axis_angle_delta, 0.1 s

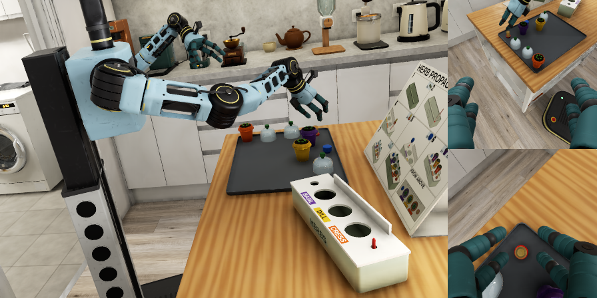R 693 -9 947, 53 21 -82, 36 -93 0, 36, tips 19 -26 131, 19 26 131, -19 26 131, -19 -26 131. L 406 323 1138, 36 -66 -66, -86 -51 3, 112, tips 19 66 131, 19 -66 131, -19 -66 131, -19 66 131. Camera 160 -1163 1385, 15 91 -39, 96 -22 -15

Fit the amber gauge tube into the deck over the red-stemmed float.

right position: 0.3 0.8 -1.4; rotation: -0.08 -0.80 -0.59 1.2; gripper: 3.6; index: 0.0 0.0 0.0; middle: 0.0 0.0 0.0; ring: 0.0 0.0 0.0
left position: 0.0 -0.1 0.0
